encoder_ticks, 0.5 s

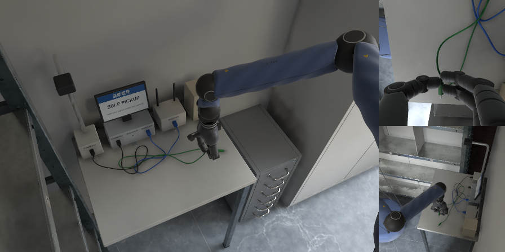R joints 89 35 -111 98 -72 -6 159, 753 -210 76, 0 -5 -100, 99 -11 0, 0, tips 0 -13 159, 15 6 161, -15 12 160. Torso joints 872. Base. Camera 166 247 1166, 53 -33 -78, -51 -86 2
3057,2449,790,3165,1231,1984,3857,0,0,-13,159,15,6,161,-15,12,160,872,0,0,2048

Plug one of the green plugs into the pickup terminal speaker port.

3087,2351,766,3104,1264,2029,3553,0,0,7,145,15,-10,150,-15,-4,151,876,0,0,2048
